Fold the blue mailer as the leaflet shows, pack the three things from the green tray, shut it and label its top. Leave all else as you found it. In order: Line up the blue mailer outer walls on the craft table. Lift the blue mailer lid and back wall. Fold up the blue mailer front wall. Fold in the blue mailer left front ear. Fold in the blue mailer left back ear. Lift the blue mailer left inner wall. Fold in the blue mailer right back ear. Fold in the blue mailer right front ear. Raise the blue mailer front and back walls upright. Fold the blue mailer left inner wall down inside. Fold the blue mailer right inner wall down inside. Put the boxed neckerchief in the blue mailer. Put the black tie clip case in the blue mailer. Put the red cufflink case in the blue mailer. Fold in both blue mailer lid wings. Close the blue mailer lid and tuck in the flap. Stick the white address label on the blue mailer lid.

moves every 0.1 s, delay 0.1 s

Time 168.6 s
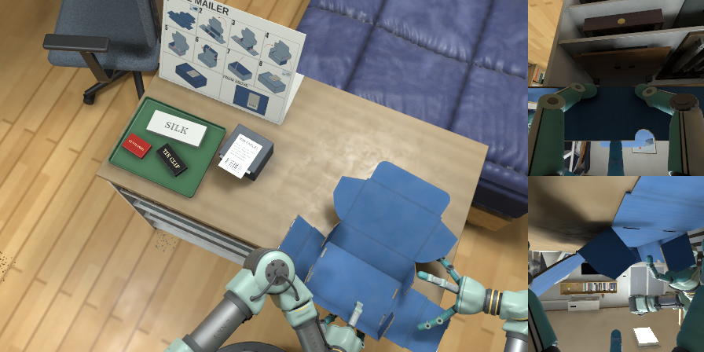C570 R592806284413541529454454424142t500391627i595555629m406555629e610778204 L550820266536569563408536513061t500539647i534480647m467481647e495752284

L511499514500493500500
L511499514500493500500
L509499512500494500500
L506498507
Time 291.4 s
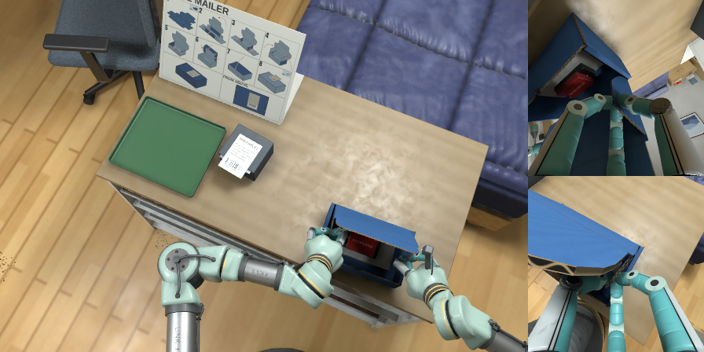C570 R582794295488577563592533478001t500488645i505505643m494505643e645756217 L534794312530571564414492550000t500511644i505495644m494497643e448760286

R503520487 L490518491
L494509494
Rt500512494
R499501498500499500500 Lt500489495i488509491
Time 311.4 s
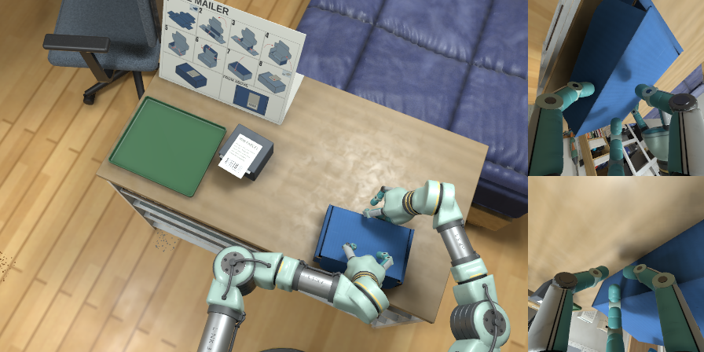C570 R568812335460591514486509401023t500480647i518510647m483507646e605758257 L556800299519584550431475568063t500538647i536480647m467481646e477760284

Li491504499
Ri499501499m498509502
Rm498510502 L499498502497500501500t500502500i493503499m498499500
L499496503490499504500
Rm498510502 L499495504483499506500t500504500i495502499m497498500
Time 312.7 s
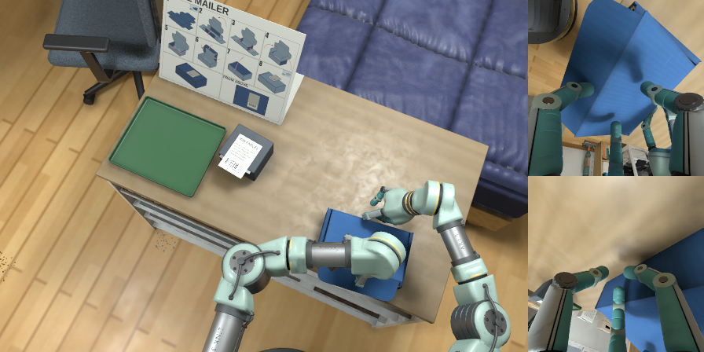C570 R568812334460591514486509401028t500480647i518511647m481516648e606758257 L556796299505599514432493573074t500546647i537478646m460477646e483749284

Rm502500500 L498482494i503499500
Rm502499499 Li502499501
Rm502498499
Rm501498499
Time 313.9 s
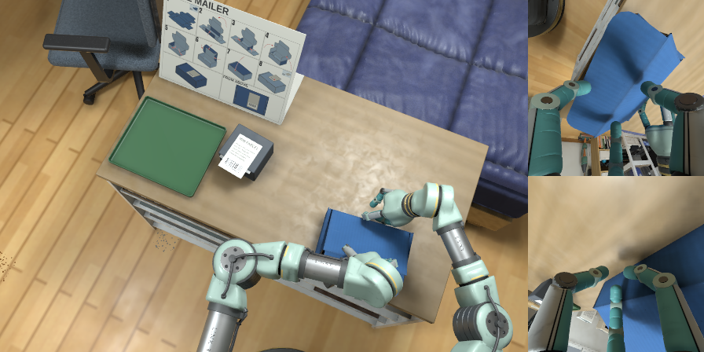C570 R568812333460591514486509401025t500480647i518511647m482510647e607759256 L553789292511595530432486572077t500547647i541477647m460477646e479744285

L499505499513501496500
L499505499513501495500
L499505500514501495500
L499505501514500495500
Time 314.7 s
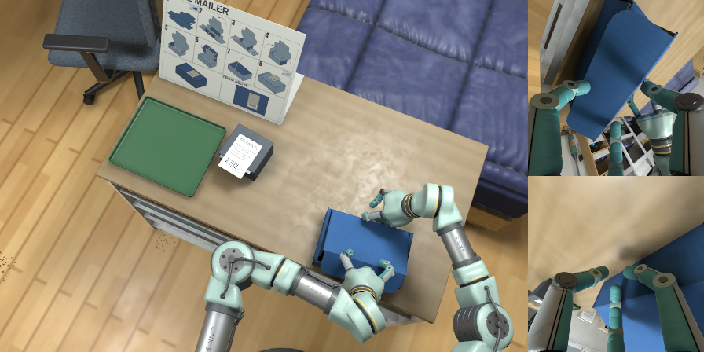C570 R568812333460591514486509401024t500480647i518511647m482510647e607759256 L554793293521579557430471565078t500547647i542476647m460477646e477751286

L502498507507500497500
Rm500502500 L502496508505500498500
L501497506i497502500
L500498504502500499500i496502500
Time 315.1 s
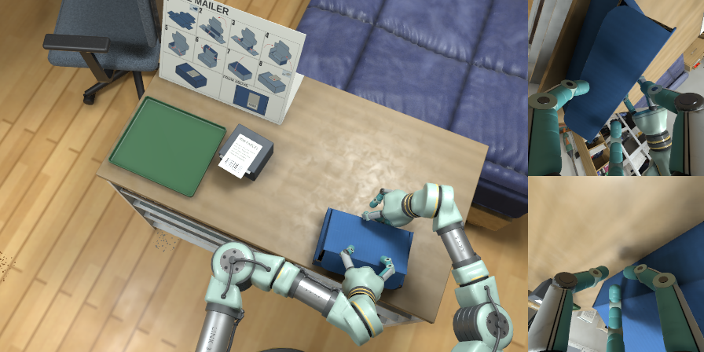C570 R568812333460591514486509401024t500480647i518511647m483509646e607759256 L555792296523575562429469564079t500547647i543475646m460477646e477753286

Rm500503500
Li495503501
Rm499504501
Li494503500
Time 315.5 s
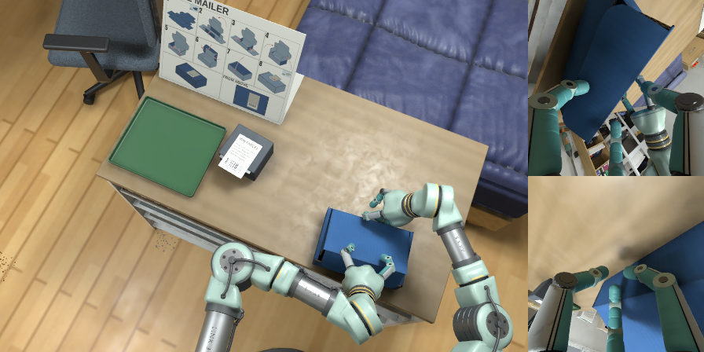C570 R568812333460591514486509401023t500480647i518511647m483508646e607759256 L555792296523575563429469563079t500547647i543475647m460477646e477753286

Rm499505501 Li494503500
hold
Rm499505501 L500499502499500500500i494503500
Rm499506501 L502501506498500501500i494503500
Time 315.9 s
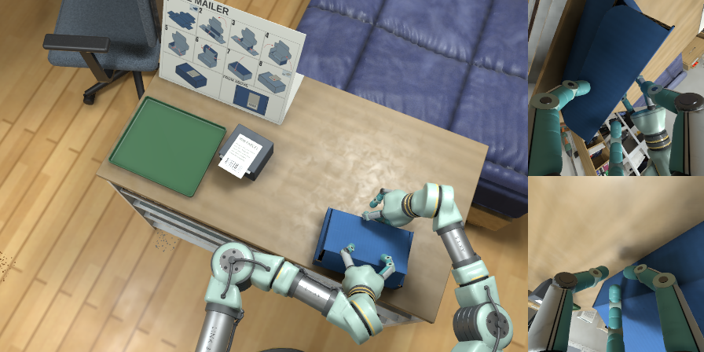C570 R568812333460591514486509401024t500480647i518511647m483509646e607759256 L555792297523575562429469563078t500547647i541476647m460477646e477753286

L503502510496500502500
L504502512494499502500i494504500
L504502513492499503500
Rm499506501 L504502514491499503500i494504499
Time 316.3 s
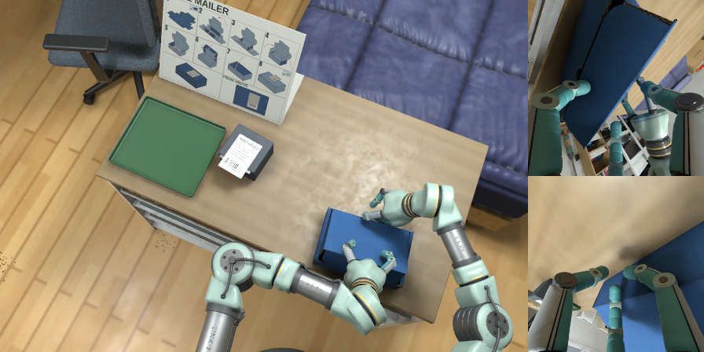C570 R568812333460591514486509401024t500480647i518511647m483509646e607759256 L556793299521579558429471565078t500547647i541476647m460477646e477754285

L503503513490500503500i494503499
Rm498507502 L503504513489500503500
L502504510491500503500
hold
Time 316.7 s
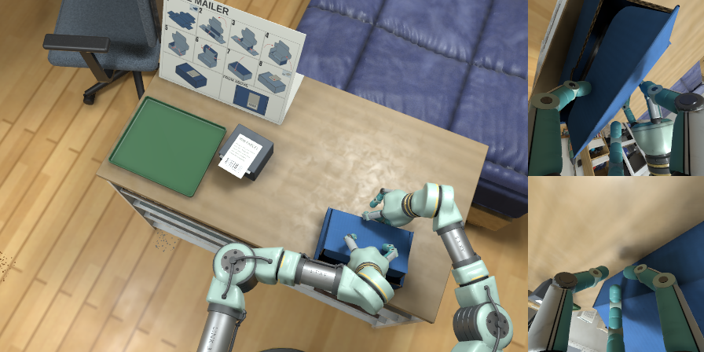C570 R568812333460591514486509401024t500480647i518511647m483509646e607759256 L557795304517586548430476568077t500547647i540477646m460477646e478754285

hold
Rm499507501
hold
Li497502501
L500500500500500500500
L500502499497500501500i498502501
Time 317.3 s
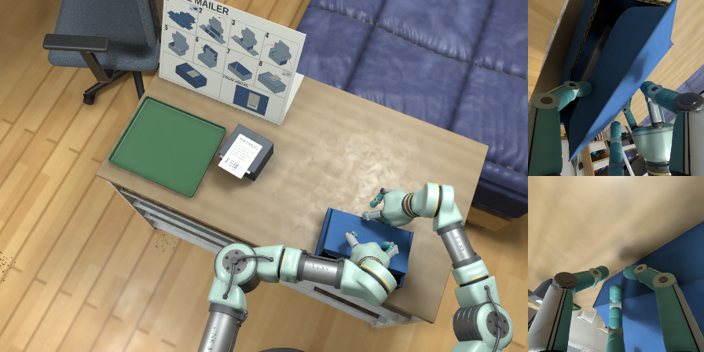C570 R568812333460591514486509401024t500480647i518511647m483510647e607759256 L558796305516588545431477568077t500547647i540477646m460477646e479754285

Rm499508501 L500505499495500501500
L499507498493500502500i498501500
L498508497494500502500
L498508496494500502500
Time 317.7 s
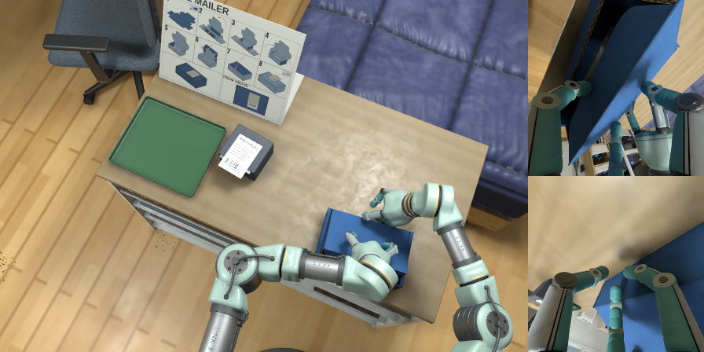C570 R568812333460591514486509401025t500480647i518511647m483510647e607759256 L558798304514590540431480570077t500547647i540477647m460477646e480754285

L498508495495500502500
L498507494494500502500
Rm499506501 L497506494494500502500
L498504495
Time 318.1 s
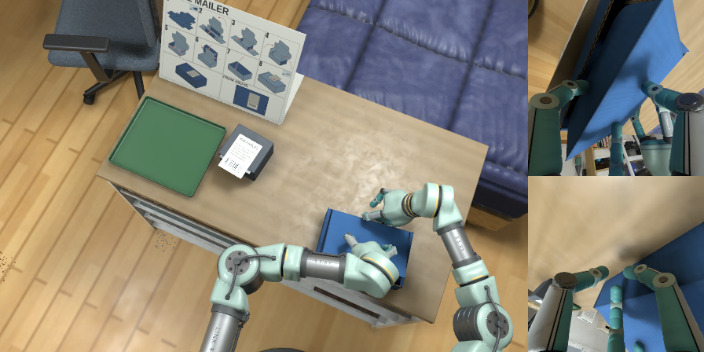C570 R568812333460591514486509401025t500480647i518511647m482511647e607759256 L557800303512593535431482571080t500547647i542475647m458478646e480755284

Lm501498501
Rm499504500 Li494503499m502498501
Li493504499m502497501
Rm500503500 Lt500497500i495503499m505500500
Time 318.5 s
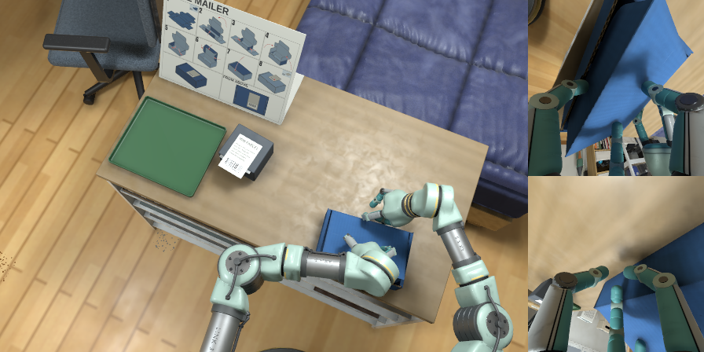C570 R567812333460591514486509401025t500480647i518511647m482512647e607759256 L557801302512594533432484571080t500547647i543475647m458478647e481755284

Lt500493499i492505499m509503499
L498499496t500491499i489507498m513505498
Rm500502501 L497496493499499500500m512505498
L496496489i490506499m509503499
L495498487t500497500i494503500m504499500
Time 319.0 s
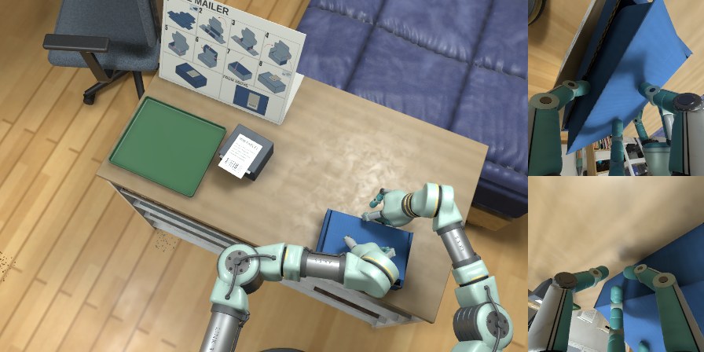C570 R568812333460591514486509401025t500480647i518511647m482512647e607759256 L557800301512594533431484571069t500542646i540477646m465482645e480754285

Rm500501500 L495502488t500499500i497501500m500497501
L496506490t500497500i496502500m502499501
Rm500498499 L497509492i497502500e501513498
Rm500497499 L498511493t500498500m502499500e500514498
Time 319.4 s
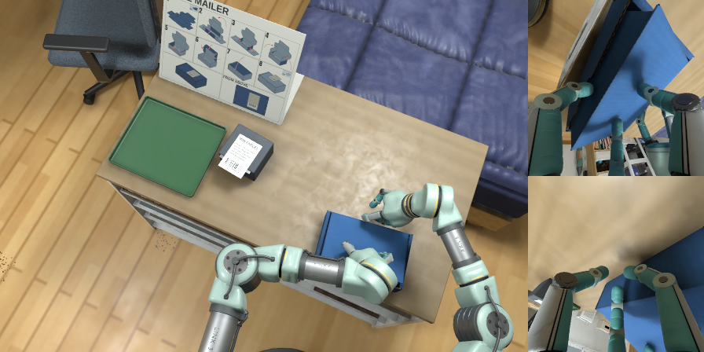C570 R567812333460591514486509401026t500480647i518511647m482513647e607759256 L555801298511594533431484570066t500540646i537478647m465482646e479754285

L498512494e500515498
Rm500499500 L498512494t500506500i503498500m496495500
L498513495
L499511496
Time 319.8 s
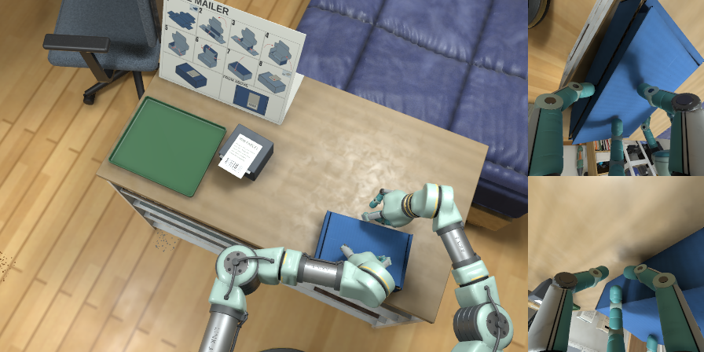C570 R568812333460591514486509401025t500480647i518511647m482510646e607759256 L555805296511594533431484570070t500544646i538478647m463480646e479758284

L499510497i502499500
L499508498
hold
L499503498m499498500
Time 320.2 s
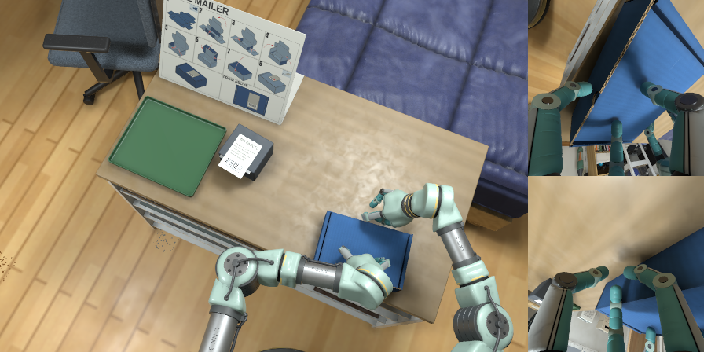C570 R568812333460591514486509401025t500480647i518511647m482510647e607759256 L555808296512594533431484570074t500546646i539477647m461479646e479760284

hold
hold
R501493505 L499493498
R503487508t500503500i497498500m503498500 L499485498
R506480502501496499500t500504499i495497498m505497498 L500477499
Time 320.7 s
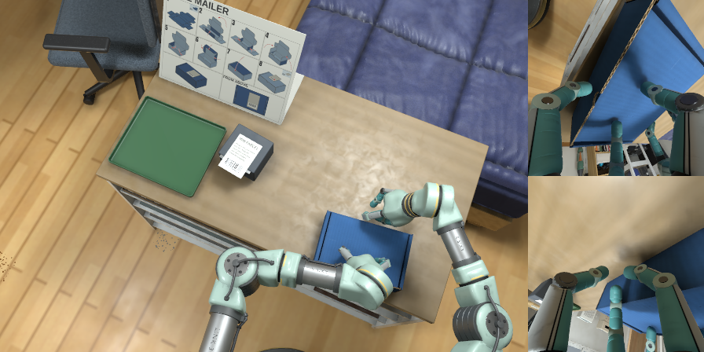C570 R568811334460591514486509401025t500480647i518511647m482510647e607759256 L555808296511594533431484570075t500546646i539477647m461478646e479760284

R509478489503493499500t500503500i497498500m502499500 L497473500500501500500i499501500m501500500
R513477479504490498500t500502499i497498499m502499499 L484474505505506499500t500499500
R515477474504490498500t500506498i493495497m507496497 L468477513510512499500t500497500i498501500m502501500e462502507
R515476473503490498500t500504501i497498501m503498501 L454482520514517498500t500496500i495503499m505503500e443512507
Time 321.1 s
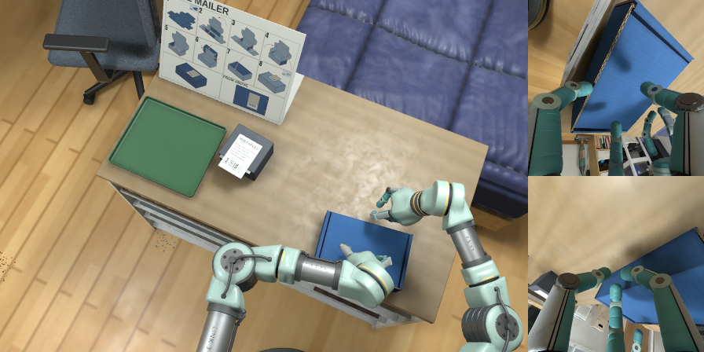C570 R572805331460591514494512401016t500484646i513508646m486508646e610755255 L553799297513593535433482572074t500546646i539478647m461478646e478754285

R513476474503490498500t500502501i498499501 L447487525516518499500i497502500m503501500e437521503
R513476475504490498500t500502501i499500502m501499502 L444491528517518500500t500498500i497502500m503502500e432524499
R512478476504489498500t500502499i498499499m502499499 L443495529517518501500t500492499i491505499m509505499
R511482478504488498500t500507497i491495495m509495495 L442498531518517501500t500499500i499500500m501500500
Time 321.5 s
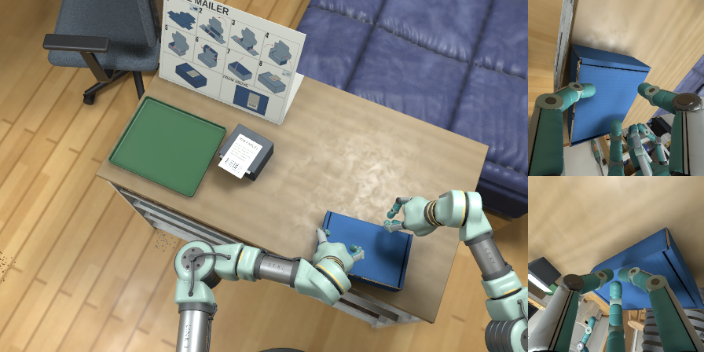C570 R577797323461591513506517402008t500488646i510506647m489506647e620751249 L536795306523585547449469580065t500542646i534480646m465480646e457758287

R508485483504488498500t500504500i496498500m504498500 L441500533519517501500t500495499i494504499m506503499
R504490489 L440503535519516502500t500498501i500500501m500500501
R502495494t500502501i498499501 L440506536520516503500t500498500i497502500m503502500
Rt500504500i497498500m504498500 L441507536520515504500t500493499i490505498m510506498
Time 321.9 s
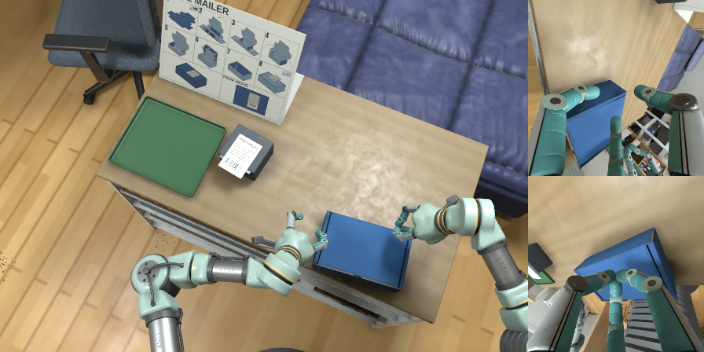C570 R580792317461591512518521404001t500491647i507504647m492504647e626748244 L514796320533573560468449580055t500536646i530483646m470482646e426770279

R500499499500499500500t500505498i494496497m506496497 L442509536521514504500t500496500i497502500m504502500
Rt500506497i492495496m508496496 L443510536521514505500t500497501
Rt500505498i494496497m506497497 L445511535521513505500t500500501i499501500m501500500
Rt500504498 L447511534522512506500t500494499i491505498m508505498
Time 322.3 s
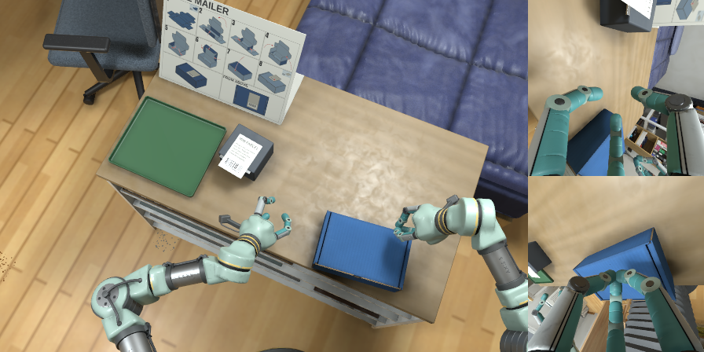C570 R580793317461591512519520404000t500493647i506504647m493504647e625748244 L494799333540559570484429569045t500532647i526485646m475485646e406774266

L450512532522512506500t500495500i498501501m502502501
L454513531523511506500t500498500i502499501m498499501
L457513529523510506500t500497500i497501500m502501500
L460513526523509506500t500498500i499500500m501501500
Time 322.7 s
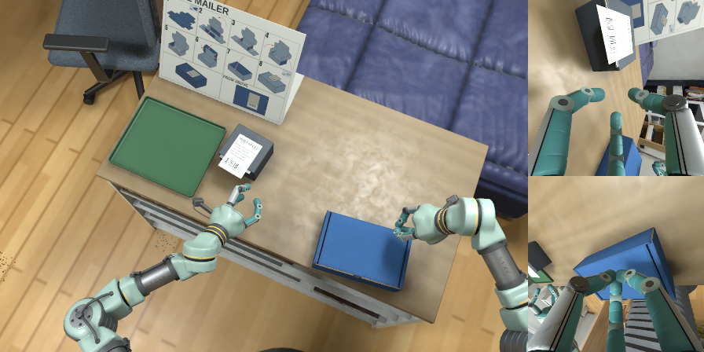C570 R580793317461591512519520404000t500492647i506504647m493504647e625748244 L480803343545545577496415552038t500528646i523487646m477487646e397774258

L463513524523508506500t500497499i496502499m504502499
L467514522523507507500t500493498i491505497m509505497
L472514518522506507500t500499500i500501500m501500500
L482510511515504505500t500495499i494504498m506503498
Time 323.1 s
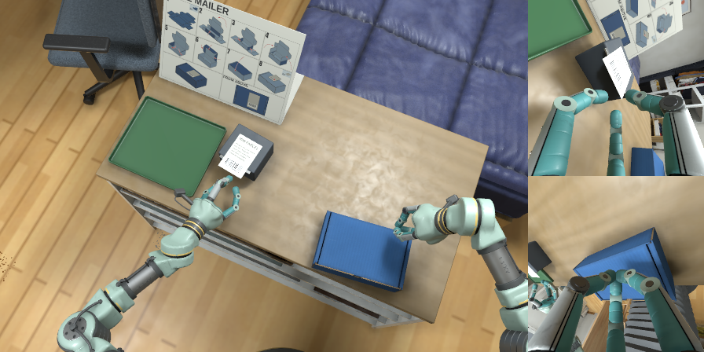C570 R580793317461591512519520404000t500492647i506504647m493504647e625748244 L467807352549528582507404528025t500522645i516490645m483490644e392779251

L491505505508502503500t500501501i504498502m497498502
R500498498i494497497m505497497 L498499501503501501500t500498500i497501500m502502500
Lt500502501i504497502m496498502
Li503498501
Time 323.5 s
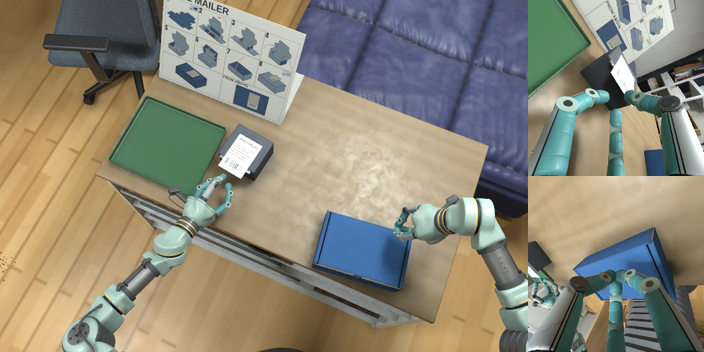C570 R579792317461591512519520404000t500492647i506504647m493504647e625748244 L463810354551521583511402518024t500521645i516490645m483490645e393784248

Lt500502501
R500499499
hold
R502500499 L502499499
hold
Rt500504498
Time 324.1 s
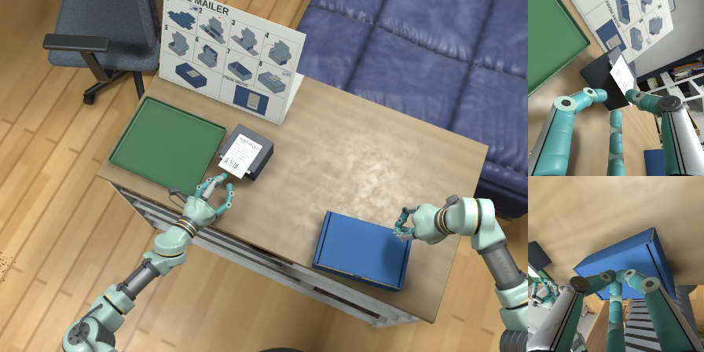C570 R579792317461591512519520404000t500492647i506504647m493504647e625748244 L464809354551521583511402518030t500523646i520488646m480489646e393784248

hold
hold
L505498506
L510498514
L514498520
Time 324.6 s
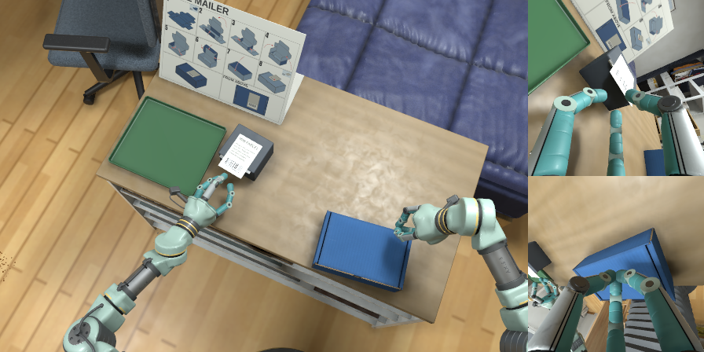C570 R580793317461591512519520404000t500492647i506504647m493504647e626748244 L464810354551521583511402518030t500523646i520488646m480489646e394784248

L514499520t500496500i497502500m503502500
Ri495498497 L511497514t500495500i496502500m504502500
L506496507t500495500i496502500m504502500
L502495502t500495500i496502500m504502500
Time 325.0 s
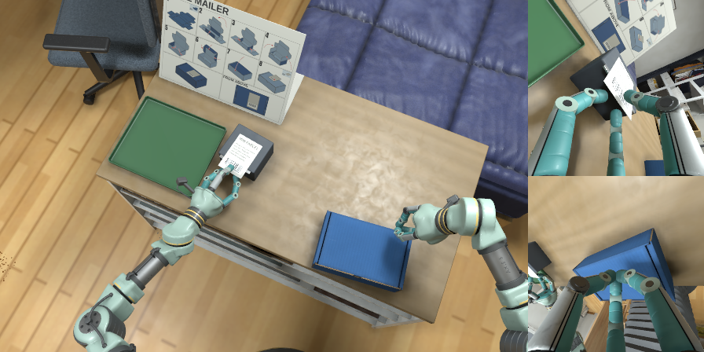C570 R580793317461591512519520404000t500492647i506504647m493504647e626748244 L469809362551521583511402518023t500519646i517490646m483490646e400784255

Lt500495500i496503500m504502500
Lt500495500i496503500m504502500
Lt500495500i496503500m504503500
Lt500495500i496502500m504503500
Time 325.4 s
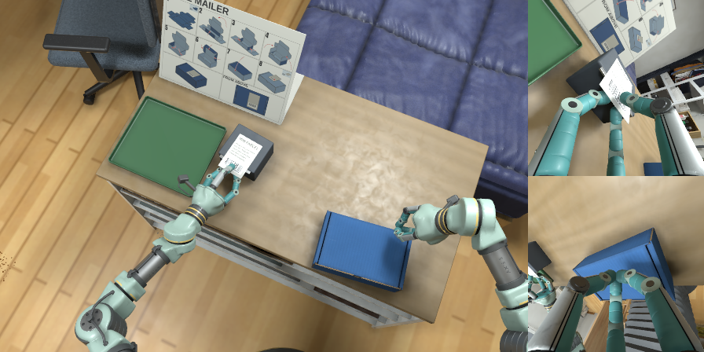C570 R580793317461591512519520404000t500492647i506504647m493504647e626748244 L469809362551521583511402518013t500513647i513493647m487492647e400783255

Rm504497497 Lt500495500i496502500m504503500
Lt500495500i496502500m505502500
Lt500501500i496503500m505502500
Rt500503498 Li495503499m505503499
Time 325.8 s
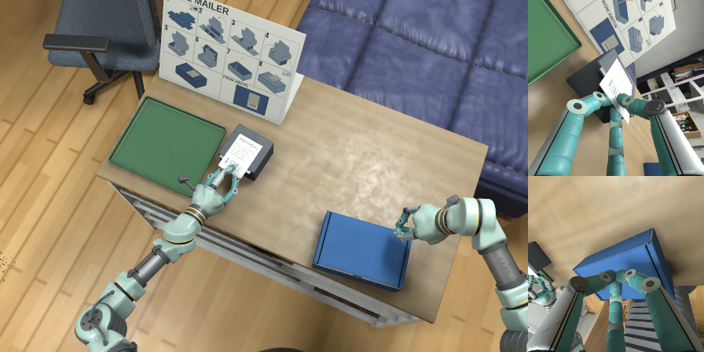C570 R580793317461591512519520404000t500493647i506504647m493504647e626748244 L469809362551521583511402518005t500509647i509494647m491495647e400783255

Lt500497499i498502499m502502499
L500495497t500492497i494503496m505503496
L498490493t500489496i491505494m509505494
L495484489t500489495i489507493m511507493
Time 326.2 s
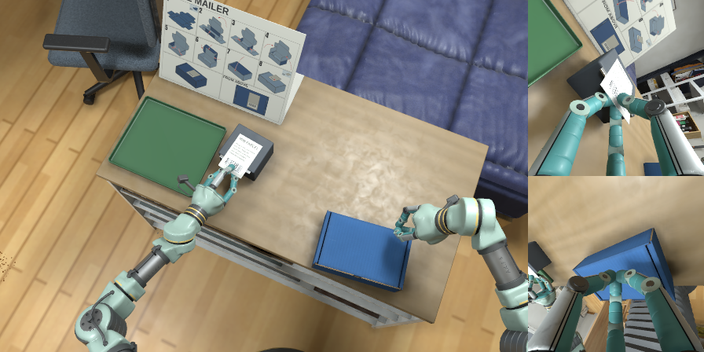C570 R580793317461591512519520404000t500492647i506504647m493504647e626748244 L469809362551521583511402518001t500509647i508496647m494496647e399783255

L492479486501500499500m510507493
L491473485502500499500
L492470486503500498500t500490495
L492467486504501498500
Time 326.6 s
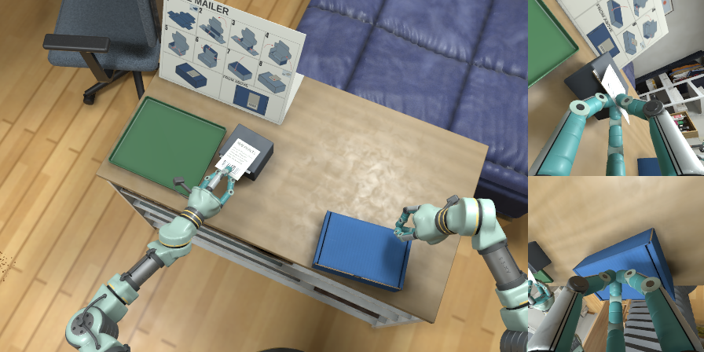C570 R580793317461591512519520404000t500492647i506504647m493504647e626748244 L467803358551520584510402517000t500508647i506496646m495496646e395780253

Rt500504498 L492466486504501497500
L494470488504500498500
L496481492
L499491496
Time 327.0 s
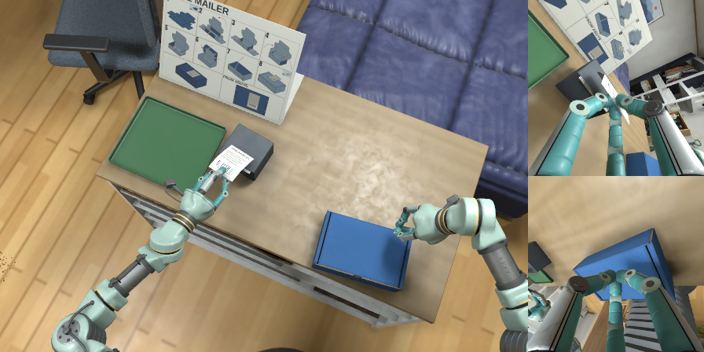C570 R580793317461591512519520404000t500492647i506504647m493504647e626748244 L464792354552515584508401513000t500508647i506496646m495496646e390776249

hold
hold
L520496487500499500500e508511502
L540494476500498500500e514519505
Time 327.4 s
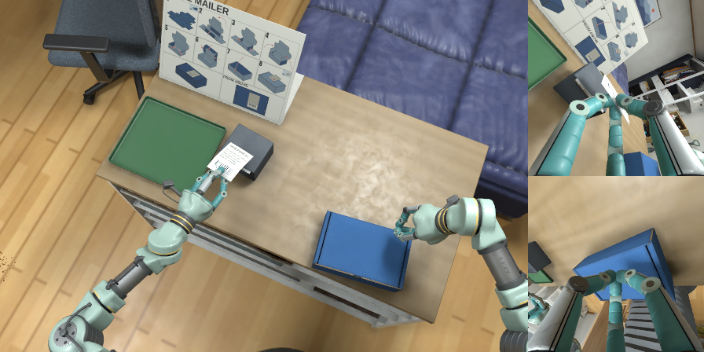C570 R580793317461591512519520404000t500492647i506504647m493504647e626748244 L464790353552514584508401512000t500508647i506496646m495496646e389776249

L557493465499498500500e521526508
L560493463499497500500
L561494462499496500500
L560496462499496500500
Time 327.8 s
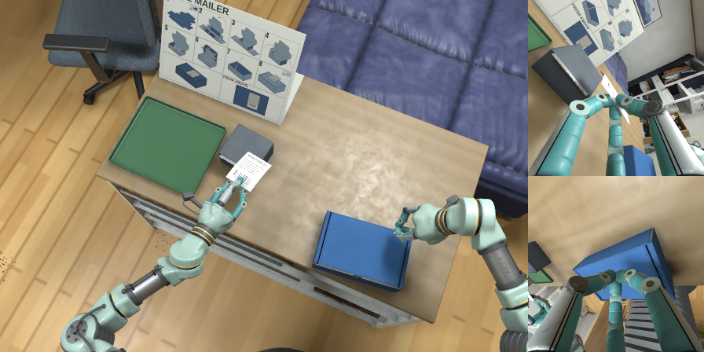C570 R580793317461591512519520404000t500492647i506504647m493504647e626748244 L479789344550515585507401513000t500508647i506496646m495496646e394783250

L560497462499496501500
L560498462500496501500
L560499462500496501500
L560499462500496500500
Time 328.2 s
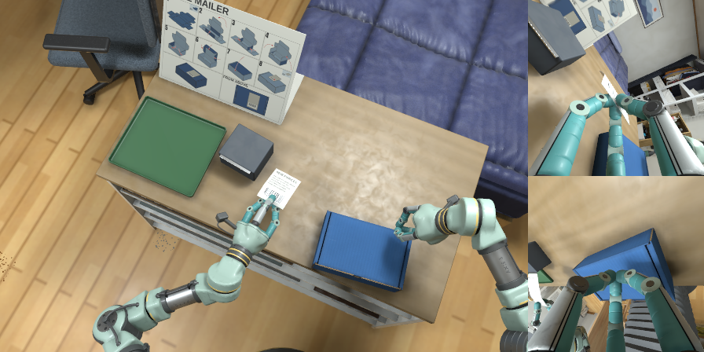C570 R580793317461591512519520404000t500492647i506504647m493504647e625748244 L502788330545516588507401514000t500508647i506496646m495496646e414797257

L559499462499496500500
L559499461499495500500
L559500461499495501500
L559500461500495501500
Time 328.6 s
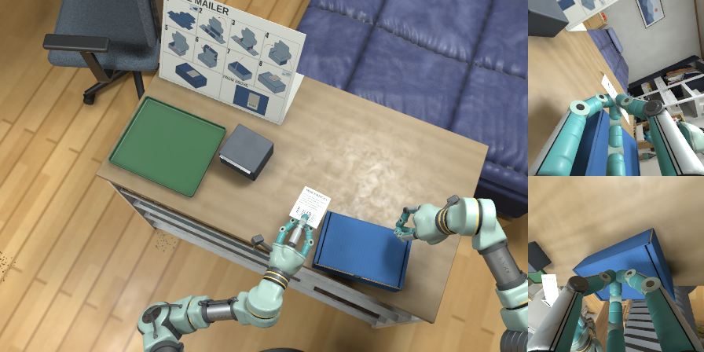C570 R580793317461591512519520404000t500492647i506504647m493504647e626748244 L520788320541517589507401515000t500508647i506496646m495496646e432807258

L559501461500495500500
L558503461500494500500
L557506462500494500500
L555508464500494500500
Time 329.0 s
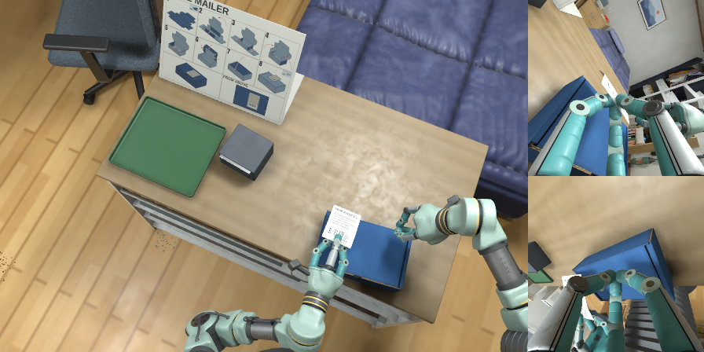C570 R580793317461591512519520404000t500492647i506504647m493504647e626748244 L543789305535518592506402516000t500508647i506496646m495496646e467817250

L548510469500495500500e553502481
L538511475500496500500e538495492
L522508484500497500500e520493500
Le509495502
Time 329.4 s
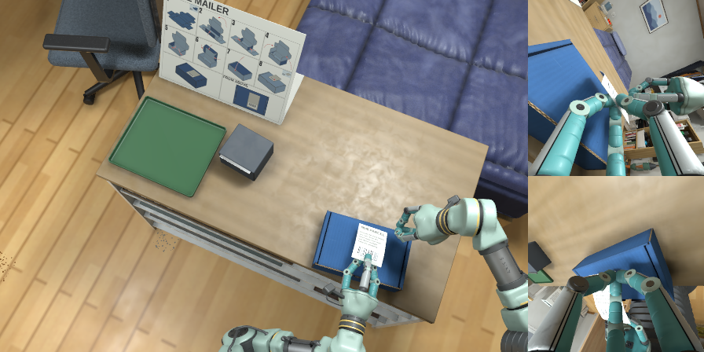C570 R580793317461591512519521404000t500492647i506504647m493504647e625748244 L559793295529518594505402517000t500508647i506496646m495496646e482817245

hold
hold
hold
hold
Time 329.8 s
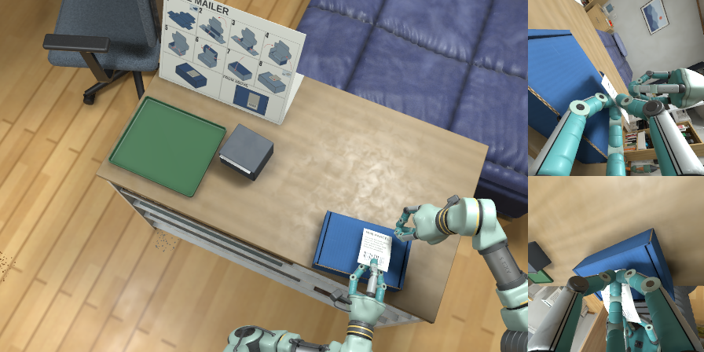C570 R580793317461591512519520404000t500492647i506504647m493504647e625748244 L560794294528518594505402517000t500508647i506496646m495496646e482817245

hold
L499499500
L498499500
hold
L498499500
hold
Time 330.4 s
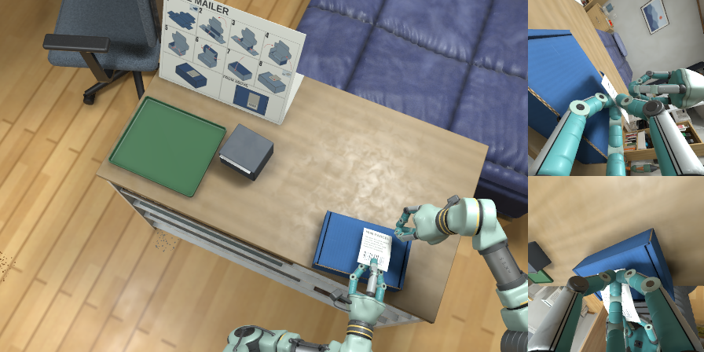C570 R580793317461591512519520404000t500492647i506504647m493504647e625748244 L560794294528518594505402517000t500508647i506496646m495496646e482817245

hold
R489504500 L499503499499500500500
R479509500 L499507499498500501500
R470514500 L499511499496500501500
R469514501 L498512499495500501500e498500502
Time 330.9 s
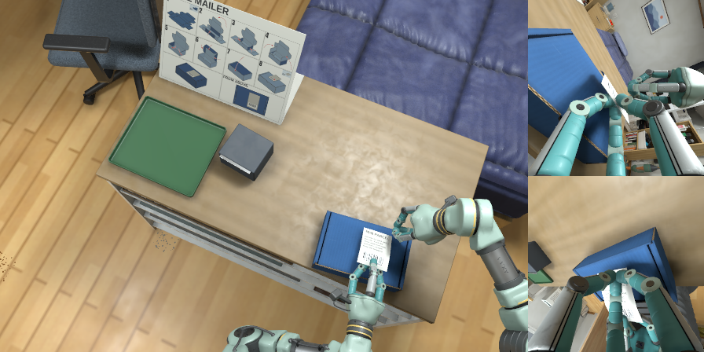C570 R578794318461591512519521404000t500492647i506504647m493504647e624749245 L560795294528519594506402518000t500508647i506496646m495496646e482817245

R472515501 L498512499494500502500e499498504
R476516500 L499511499493500502500e500497504
R484516500 L499511499492500502500e502499501
R491515500 L499510498493500502500
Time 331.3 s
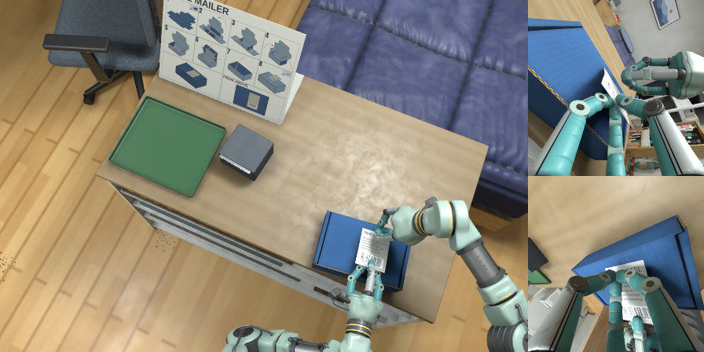C570 R568801318461591512519520404000t500492647i506504647m493504647e620754248 L560801294528527592508404525000t500508647i506496646m495496646e482817245

R496514499 L499507498495500502500
R498512499
R499509498
R499508498
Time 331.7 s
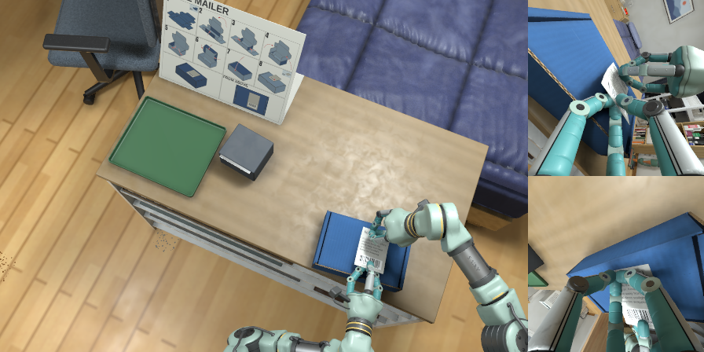C570 R566805318461591512519521404000t500492647i505504647m493504647e620756248 L560803294527532591510405531000t500508647i506496646m495496646e482818244

Ri497498498
Rt500504498
Rt500504498i498499499m505498497
Rt500509495i491495495m512494493
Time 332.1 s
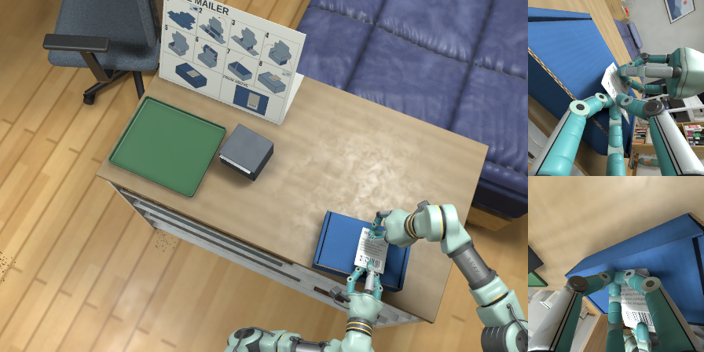C570 R566806318461591513519521404000t500492647i504503645m492503647e620757248 L560803294527532591510405531000t500508647i507496646m495496646e482818244

Rt500515492i485491490m518490488
Rt500516491i483490488m520490486
hold
hold
